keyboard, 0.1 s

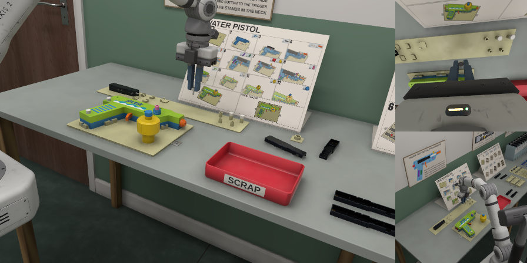R 12 307 929, -1 100 0, 88 1 -47, 12. Base. Camera 397, 3 44 90, 100 -8 0

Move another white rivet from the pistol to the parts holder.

> d23 f5 s1 x12
